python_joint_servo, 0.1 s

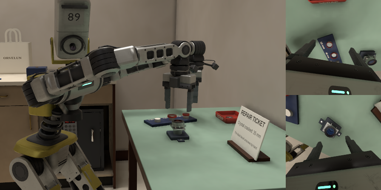R joints 114 5 -100 61 -65 95 155, 500 -3 121, 0 0 -100, 99 -17 0, 76. L joints 109 43 -92 82 -77 103 -123, 495 246 110, 0 0 -100, 29 -96 0, 110. Torso joints 302. Base. Camera 873 -1227 419, -38 90 -20, 92 39 1
right.servo_j([1.998, 0.085, -1.748, 1.073, -1.134, 1.659, 2.713])
right.gripper.move(0.076)
left.servo_j([1.903, 0.755, -1.605, 1.434, -1.351, 1.792, -2.142])
left.gripper.move(0.110)
torso.move(0.302)
base.move(0.000, 0.000, 0.000)

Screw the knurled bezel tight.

right.servo_j([2.008, 0.187, -1.740, 1.089, -1.153, 1.700, 2.520])
right.gripper.move(0.091)
